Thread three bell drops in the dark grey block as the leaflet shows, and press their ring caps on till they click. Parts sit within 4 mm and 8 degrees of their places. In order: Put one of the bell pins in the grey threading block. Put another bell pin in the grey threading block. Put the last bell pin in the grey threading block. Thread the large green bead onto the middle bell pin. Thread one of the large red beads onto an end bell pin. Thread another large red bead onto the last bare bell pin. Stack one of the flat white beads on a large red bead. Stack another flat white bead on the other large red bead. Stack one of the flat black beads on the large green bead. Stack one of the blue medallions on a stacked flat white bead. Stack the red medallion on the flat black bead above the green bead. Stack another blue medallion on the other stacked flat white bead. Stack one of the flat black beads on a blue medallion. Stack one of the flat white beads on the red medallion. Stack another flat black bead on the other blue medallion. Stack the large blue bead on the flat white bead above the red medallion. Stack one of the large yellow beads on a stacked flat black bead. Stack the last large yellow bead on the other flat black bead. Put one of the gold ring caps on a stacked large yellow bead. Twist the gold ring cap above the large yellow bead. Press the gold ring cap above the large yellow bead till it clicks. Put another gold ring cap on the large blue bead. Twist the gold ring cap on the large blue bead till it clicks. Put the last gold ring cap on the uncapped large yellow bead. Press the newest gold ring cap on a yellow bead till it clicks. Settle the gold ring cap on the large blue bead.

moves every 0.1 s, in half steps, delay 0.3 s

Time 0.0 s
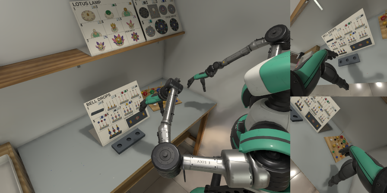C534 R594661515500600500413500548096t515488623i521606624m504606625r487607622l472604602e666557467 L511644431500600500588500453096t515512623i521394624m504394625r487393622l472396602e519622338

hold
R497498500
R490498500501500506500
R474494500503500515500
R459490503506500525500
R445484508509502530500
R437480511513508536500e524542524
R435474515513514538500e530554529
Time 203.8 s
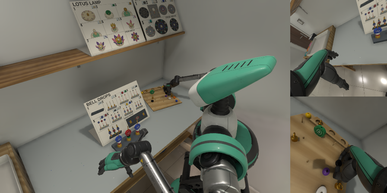C534 R551719582500600500456500590011t517528607i518564608m506543575r490540566l478539559e627635516 L472660353500600500595500469096t515512623i521394624m504394625r487393622l472396602e541624274

Rt500505498m500500497
Rt500505498i501494497m500500497r500500497
Rm500500497r500500497l501500498
Rm500500497l501501498
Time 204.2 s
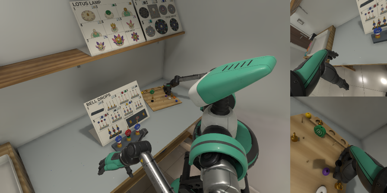C534 R551719582500600500456500590009t517528606i518563608m506543573r490540565l479539558e627635516 L472660353500600500595500469096t515512623i521394624m504394625r487393622l472396602e541624274

Rm500500497r500500497l500500498
R500496500m500500497r500500497l500500498
R500480497
R496462490500498500500i501493497m500500497r500501498l500501498
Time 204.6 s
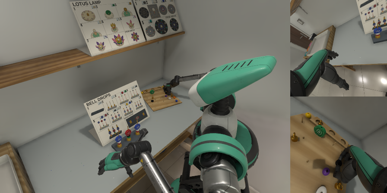C534 R551719582500600500456500590008t517530606i518563608m506543569r490540561l479540555e627635516 L472660353500600500595500469096t515512623i521394624m504394625r487393622l472396602e541624274

R484450464500496500500
R473446436500494500500
R464450414500492500500m500501498r499501499l500501499
R460456402499490498500
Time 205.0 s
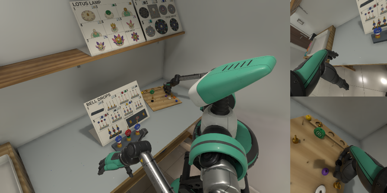C534 R551715582500600500455500589008t517530606i518563608m506543566r491540558l479540553e628635516 L472660353500600500595500469096t515512623i521394624m504394625r487393622l472396602e541624274

R458460398499490498500
R456462398499490498500m500501499r500501499l500501499e506504498
R457464399499490498500
R456464398498490501500
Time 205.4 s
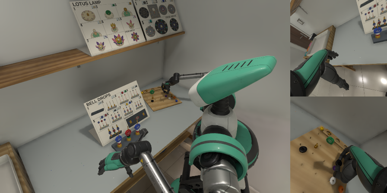C534 R544705565500600500450499587008t517530606i518563608m506544563r490541557l478541552e634633513 L472660353500600500595500469096t515512623i521394624m504394625r487393622l472396602e541624274

R456464398498490501500
R454464396499490498500
R451468399499490498500
R448470399499488498500
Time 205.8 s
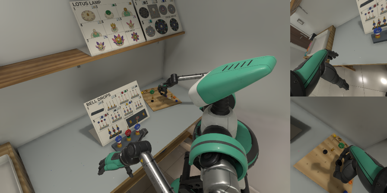C534 R536697544500600501444499583009t517530606i518563608m506545562r490542556l478542551e634633513 L472660353500600500595500469096t515512623i521394624m504394625r487393622l472396602e541624274

R445474401497488500500
R444476400498490501500
R443478401500490500500
R440480401500490500500
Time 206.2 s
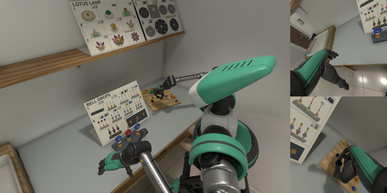C534 R526690523500600501438500579009t517530606i518563608m506545562r490542556l478542551e626634516 L472660353500600500595500469096t515512623i521394624m504394625r487393622l472396602e541624274

R438482402499488498500e397498513
R437484404499488498500e393492506
R435484405500490500500
R435486405498490501500
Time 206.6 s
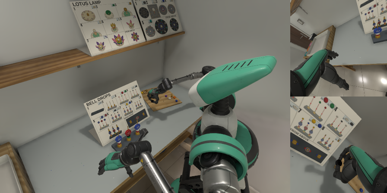C534 R514685502500600500433500574009t518530606i518563608m506545562r490542556l478542551e609635521 L472660353500600500595500469096t515512623i521394624m504394625r487393622l472396602e541624274

R435488405498488501500
R434490406500488500500e393494469
R431490406500490500500e392492459
R431490406498490501500e398492451
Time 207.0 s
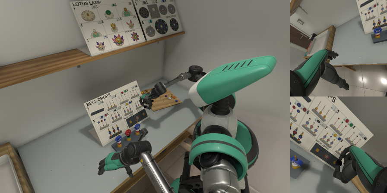C534 R501682482500600500427500568009t518530606i518563608m506545562r490542556l478542551e585634520 L472660353500600500595500469096t515512623i521394624m504394625r487393622l472396602e541624274

R431494406498490501500e407498446
R432494408500490500500e411496437
R431494409500490500500e417496432
R431496412500488503500e425498430
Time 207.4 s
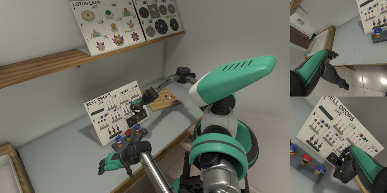C534 R487680462500600500422500562009t518530606i518563608m506545562r490542556l478542551e563633511 L472660353500600500595500469096t515512623i521394624m504394625r487393622l472396602e541624274

R432494416500490503500e438498429
R440496425500492503500e448498431
R457496445500492503500
R474500467
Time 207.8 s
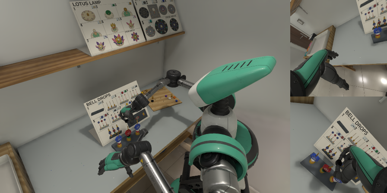C534 R472679442501600500417501556009t518530606i518563608m506545562r490542556l478542551e545632497 L472660353500600500595500469096t515512623i521394624m504394625r487393622l472396602e541625274

R485498486498498501500
hold
hold
hold
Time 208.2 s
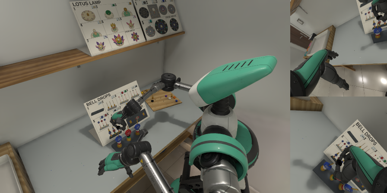C534 R463678430500600500415500552009t518530606i518563608m506545562r490542556l478542551e537632485 L472660353500600500595500469096t515512623i521394624m504394625r487393622l472396602e541624274

hold
hold
hold
R502502499
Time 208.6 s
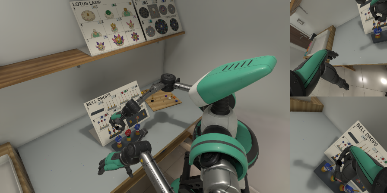C534 R462678429500600500414500552009t518530606i518563608m506545562r490542556l478542551e536632485 L472660353500600500595500469096t515512623i521394624m504394625r487393622l472396602e542624274

R502506499
R502510499
R500512497
R500512497
R502512499
R500510500
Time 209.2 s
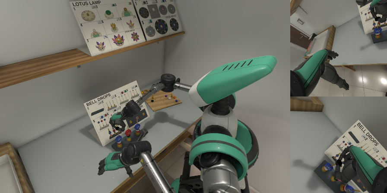C534 R462680429500600500414500552009t518530606i518563608m506545562r490542556l478542551e536632485 L472660353500600500595500469096t515512623i521394624m504394625r487393622l472396602e542624274

R500510500
R500510500
R500510503
R500510506
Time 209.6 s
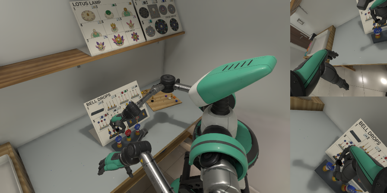C534 R462682429500600500414500552009t518530606i518563608m506545562r490542556l478542551e536634485 L472660353500600500595500469096t515512623i521394624m504394625r487393622l472396602e542624274

R500510506t499503499i501492496r500501499
R500510503
R500512500
R500510500
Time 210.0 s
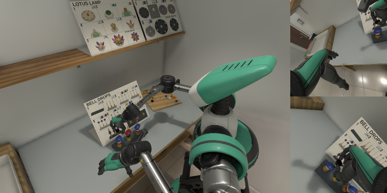C534 R462685429500600500415500552009t518530606i518563608m506545562r490542556l478542551e536635485 L472660353500600500595500469096t515512623i521394624m504394625r487393622l472396602e542624274

R500506500
hold
hold
R500502500
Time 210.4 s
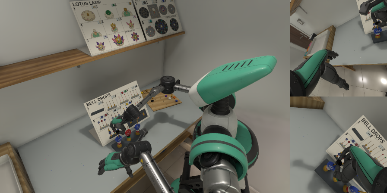C534 R462687430500600500414500552009t517530606i518563608m506545562r490543556l478542551e536636485 L472660353500600500595500469096t515512623i521394624m504394625r487393622l472396602e542624274

R500514500
R502530499
R502534499
R500528500e499506498
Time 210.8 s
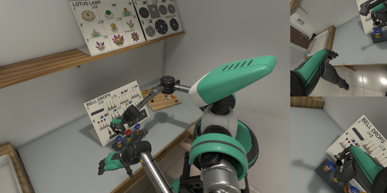C534 R462688430500600500414500552009t517530606i518563608m506545562r490543556l478542551e536636485 L472660353500600500595500469096t515512623i521394624m504394625r487393622l472396602e542624274

R500516500
hold
hold
hold
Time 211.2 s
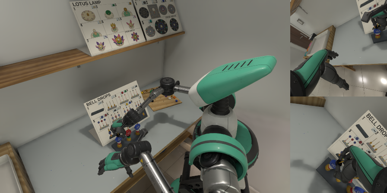C534 R462694430500600500414500552009t517530606i518563608m506545562r490543556l478542551e536639485 L472660353500600500595500469096t515512623i521394624m504394625r487393622l472396602e541624274

Rt500502499i501496498
Rt500500499i500499500
Rt500499500i500501500
Rt500498500i500502500
Rt500497500i500502499
Rt500496501i500503500
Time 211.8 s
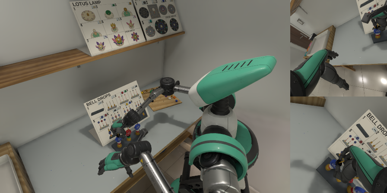C534 R462694430500600500414500552010t517530606i518564608m506545562r490543556l478542551e536639485 L472660353500600500595500469096t515512623i521394624m504394625r487393622l472396602e542624274

Rt499494500i499506500m500499504r500499504l500498503
Rm500498507l500499503
Rm500499508r500498507l501497504
Rm500499507r500499504l501499505
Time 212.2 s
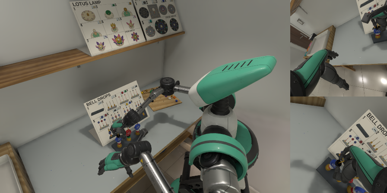C534 R462694430500600500414500552015t517526607i518567608m506545562r490543556l478542551e536639485 L472660353500600500595500469096t515512623i521394624m504394625r487393622l472396602e542624274

R500488500t501500500m500500505l500500503
R500468500r500500502l500500503
R503446503r500500502
R505432506500498500500m500500501r500500502
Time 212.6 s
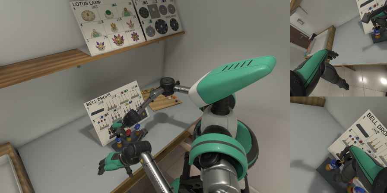C534 R462694430500600500415500552020t516522606i517571608m506543572r490541562l479539556e536639485 L472660353500600500595500469096t515512623i521394624m504394625r487393622l472396602e542624274

R517434522500490500500r500500502l501500501
R534452545502480499500e540476558
R548474567502472499500l500500501e566486581
R559494579500466500500e585498591
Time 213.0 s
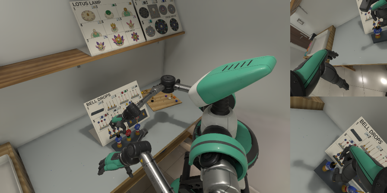C534 R462683431500600500414500551020t517522606i517571608m506543574r490541564l478539558e537635486 L472660353500600500595500469096t515512623i521394624m504394625r487393622l472396602e541624274

R561506582500462500500
R560516580502462499500
R556516579500462500500
R556518576500462500500
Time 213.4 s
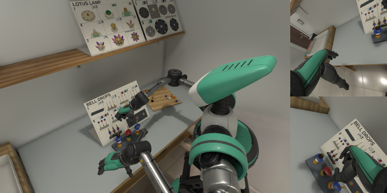C534 R473678445500600500405500531020t517522606i517571608m506543574r490541566l478539559e549632501 L472660353500600500595500469096t515512623i521394624m504394625r487393622l472396602e542624274

R555516574502462499500
R553514573502462499500
R552514571499462498500
R551516570499462498500
